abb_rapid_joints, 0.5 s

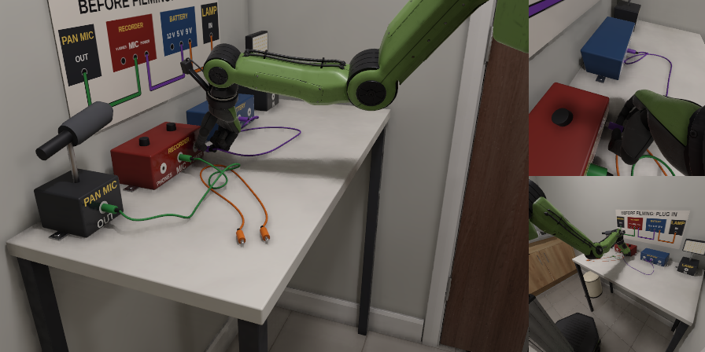R joints 27 21 72 -90 117, 579 -386 25, 46 20 -87, -39 -83 -40, 0, tips 19 37 105, 19 58 108, 6 45 63, -10 43 56. Torso joints 788. Base. Camera 390 610 419, 5 -91 -41, -100 -5 -2
MoveAbsJ [26.5,20.7,72.3,-89.9,117.3], vmax, fine, tool0;
g_MoveTo 0.0;
Set_thumb [19.0,37.2,105.5];
Set_index [19.1,58.1,107.6];
Set_middle [6.5,44.5,63.2];
Set_ring [-9.8,43.4,56.0];
Set_torso [788.3];
Set_base [0.0,0.0,0.0];

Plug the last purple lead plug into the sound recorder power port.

MoveAbsJ [27.2,20.8,71.1,-89.0,118.1], vmax, fine, tool0;
Set_thumb [20.0,46.5,99.9];
Set_index [20.2,48.7,101.9];
Set_middle [6.5,44.5,63.1];
Set_ring [-9.8,43.5,56.1];
